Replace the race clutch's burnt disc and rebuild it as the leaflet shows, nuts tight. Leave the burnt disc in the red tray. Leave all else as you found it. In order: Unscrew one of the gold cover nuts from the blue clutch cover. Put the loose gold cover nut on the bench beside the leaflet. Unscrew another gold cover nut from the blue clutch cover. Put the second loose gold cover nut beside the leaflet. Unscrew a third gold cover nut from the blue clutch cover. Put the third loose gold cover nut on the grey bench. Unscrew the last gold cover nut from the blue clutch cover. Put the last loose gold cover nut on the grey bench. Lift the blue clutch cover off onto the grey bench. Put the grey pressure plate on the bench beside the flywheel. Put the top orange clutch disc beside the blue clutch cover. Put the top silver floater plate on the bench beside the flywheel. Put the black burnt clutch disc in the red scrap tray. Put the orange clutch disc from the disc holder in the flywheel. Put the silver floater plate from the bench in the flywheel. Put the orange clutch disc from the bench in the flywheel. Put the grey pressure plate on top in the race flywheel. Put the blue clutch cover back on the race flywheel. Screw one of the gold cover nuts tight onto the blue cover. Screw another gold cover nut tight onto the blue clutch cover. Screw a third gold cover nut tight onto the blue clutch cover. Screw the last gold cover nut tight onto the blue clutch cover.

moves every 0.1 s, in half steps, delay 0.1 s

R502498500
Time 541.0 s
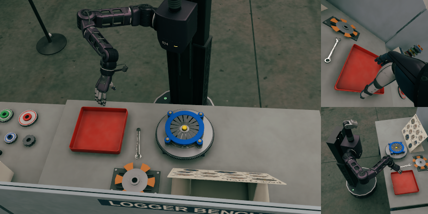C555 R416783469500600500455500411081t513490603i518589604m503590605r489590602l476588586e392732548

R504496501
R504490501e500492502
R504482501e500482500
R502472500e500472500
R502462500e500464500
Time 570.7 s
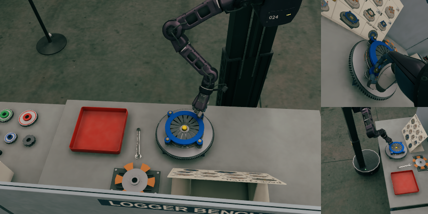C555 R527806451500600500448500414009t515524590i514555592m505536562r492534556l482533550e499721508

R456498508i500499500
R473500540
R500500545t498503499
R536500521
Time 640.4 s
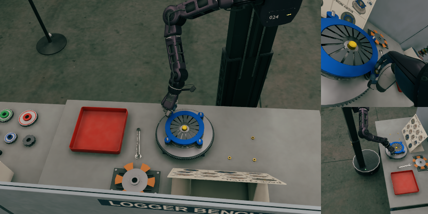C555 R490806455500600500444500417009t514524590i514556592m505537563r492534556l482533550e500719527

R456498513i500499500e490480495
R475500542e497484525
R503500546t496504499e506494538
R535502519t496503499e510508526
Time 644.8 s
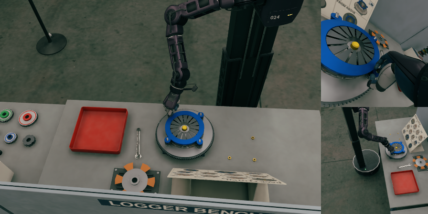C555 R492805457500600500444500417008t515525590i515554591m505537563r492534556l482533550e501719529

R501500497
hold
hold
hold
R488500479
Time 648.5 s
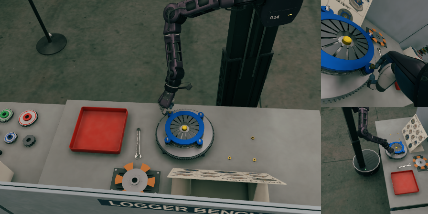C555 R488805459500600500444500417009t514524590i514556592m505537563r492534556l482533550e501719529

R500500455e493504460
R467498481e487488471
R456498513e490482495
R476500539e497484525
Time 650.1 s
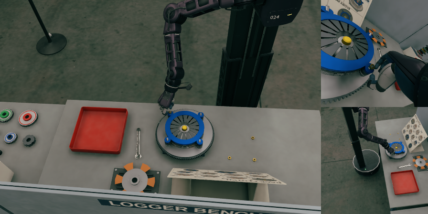C555 R488805459500600500444500417010t514524591i514556592m505537563r492534556l482533550e501719530

R500500455e493504460
R467498481e487488473
R457498510e486480492
R481498522
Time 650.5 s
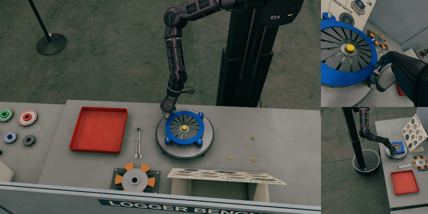C555 R488805452500600500444500417009t515524591i515555592m505537563r492534556l482533550e500719525

R506500517
R516500502t496504498
hold
Rt500501499
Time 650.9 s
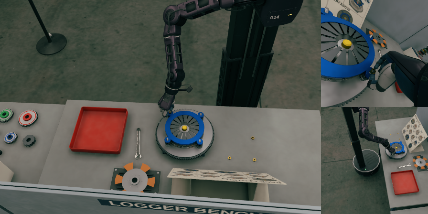C555 R487805456500600500444500417009t514524591i515555592m505537563r492534556l482533550e500718527

Rt501500500
hold
hold
hold
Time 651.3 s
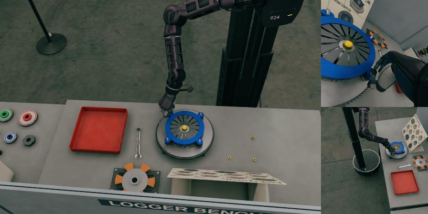C555 R487805456500600500444500417009t514524590i515555592m505537563r492534556l482533550e500718527

Rt500504500i500495500
Ri501495500
Rt500502500i501495500
Rt500498500i500495500
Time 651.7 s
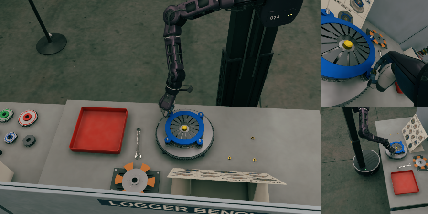C555 R487805456500600500444500417005t514526591i515551592m505537563r492534556l482533550e500718527

Ri500495500
Rt500501499i500498499
Rt501507497i501497497m500500498r500500498l500500499
Rt501511495i501494495m500500497l500500498
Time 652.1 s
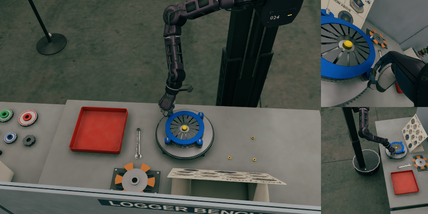C555 R487805455500600500444500417005t514524591i515547592m505537562r492534556l482533550e500718527

Rr500500497
Rt501510496i501492496m500500497l501500498
Rt501509497m500500497r500500498l501500498
Rr500500498
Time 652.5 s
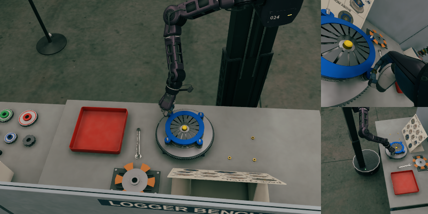C555 R487805456500600500444500417002t514527589i515548591m505537559r492534553l482533548e500718527

Rm500500497r500500498l500500498
hold
Rm500500498r500500498l500500498
R504498499m500500498r500500498
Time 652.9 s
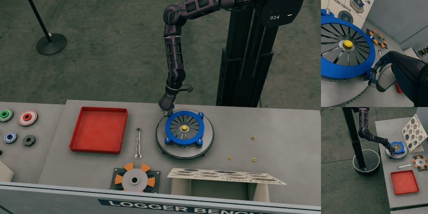C555 R487805456500600500444500417002t514527590i515548591m506537556r492534550l482533545e500718527

hold
hold
Rt502509496m500501498r500501499l500501499
hold
hold
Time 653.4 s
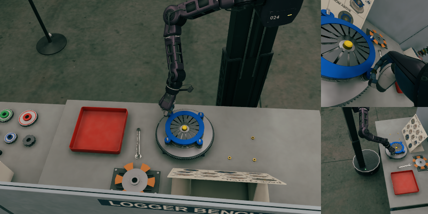C555 R488805456500600500444500417003t514527590i515548591m506537554r492534549l482534544e500718527

R504498499
R504496499r499501499l500501499
hold
R504496499
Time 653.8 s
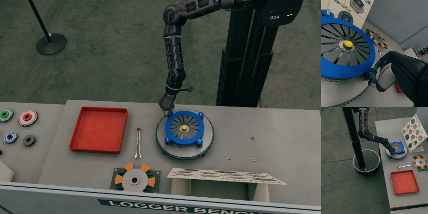C555 R488805456500600500444500417003t514527590i515548591m506538552r492535548l482535543e500718527

R504496499
R504494499
R504492499
R504492499
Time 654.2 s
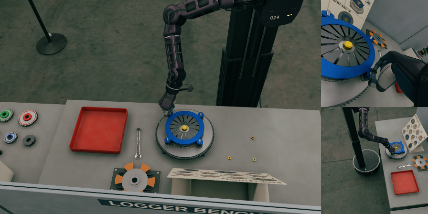C555 R488804456500600500444500417003t514527590i515548591m506538552r491535547l482535542e500718527

R502490499
R502486499
R502480499
R502476499
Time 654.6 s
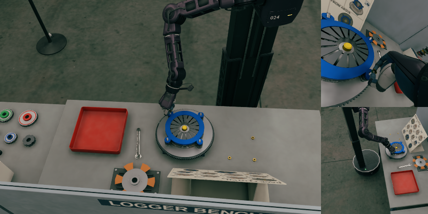C555 R488802456500600500444500417003t515527590i515548591m506538552r491535547l482535542e499716528

R502480499
hold
hold
hold
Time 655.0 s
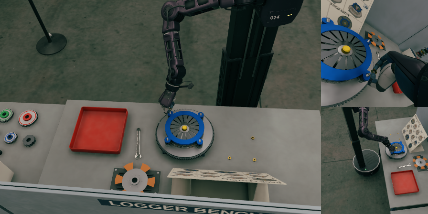C555 R488799456500600500444500417003t515527590i515548591m506538552r491535547l482535542e498714528

R502490499
R508482499
R540484487500496500500
R575494473500494500500e508522488
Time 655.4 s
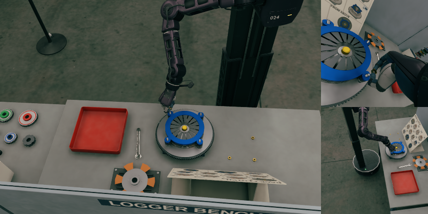C555 R490797455500600500445500417003t515527590i515548591m506538552r491535547l482535542e498713529

R599502462500494500500e514538480
R605504460500494500500
R603504461500494500500
R603502461500492500500
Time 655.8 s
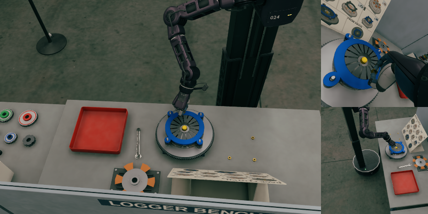C555 R506797449500600500448500415003t515527590i515548591m506538552r491535547l482535542e500719526

R603502461500492500500
R603504461500492500500
R603504461500492500500
R602504463500492500500e545556461
